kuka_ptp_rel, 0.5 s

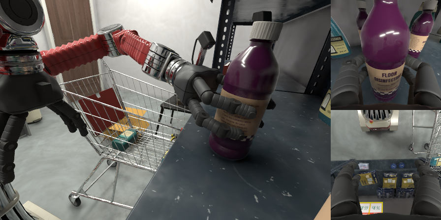R joints 109 0 -64 92 93 -116 4, 464 82 864, -1 0 -100, 0 100 0, 126, tips 18 -74 147, 18 74 147, -18 74 147, -18 -74 147. L joints -42 136 59 90 -137 9 -20, 816 173 966, 85 -49 -21, -50 -87 0, 39, tips 18 27 144, 18 -27 145, -18 -30 145, -18 29 145. Torso joints 173. Camera 776 -71 1067, -34 85 -41, 92 38 3

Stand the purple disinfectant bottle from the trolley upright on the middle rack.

R: PTP_REL {A1 -0.01, A2 -0.01, A3 -0.02, A4 -0.06, A5 -0.02, A6 0.01, A7 -0.05}
L: PTP_REL {A1 -0.22, A2 -0.01, A3 0.11, A4 -0.08, A5 -0.11, A6 -0.03, A7 -0.01}
L: GRIP(40.6)
L: SET_thumb({thumb_x 0.0, thumb_y 25.2, thumb_z 7.3})
L: SET_index({index_x 0.0, index_y -46.3, index_z 24.2})
L: SET_middle({middle_x 0.0, middle_y -48.4, middle_z 25.1})
L: SET_ring({ring_x 0.0, ring_y 43.4, ring_z 21.8})
